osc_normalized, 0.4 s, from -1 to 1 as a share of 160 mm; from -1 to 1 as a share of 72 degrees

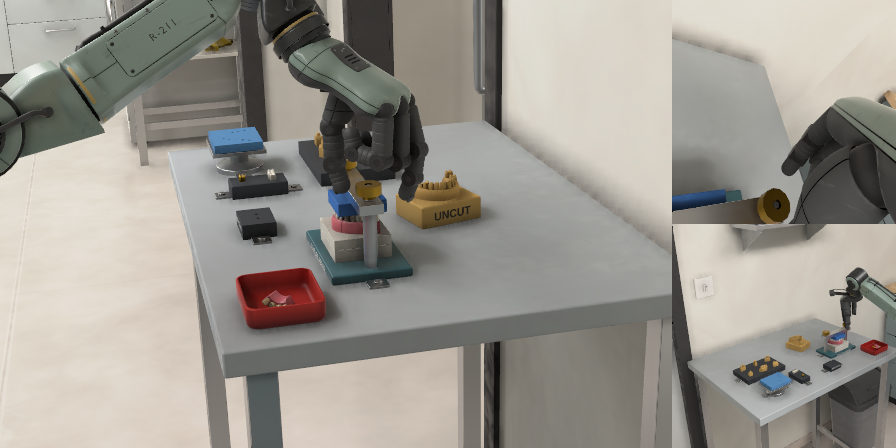R 744 -44 114, 0 -1 -100, 66 -75 1, 39, tips 19 16 149, 20 96 150, 8 52 89, -13 49 79. Camera 296 -1141 495, 32 88 -34, 93 -36 -4

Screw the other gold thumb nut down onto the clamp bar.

[0.059, -0.011, -0.001, 0.001, -0.002, 0.209, 0.33, 0.000, 0.000, 0.000, 0.000, 0.000, 0.000, 0.000, 0.000, 0.000, 0.000, 0.000, 0.000]
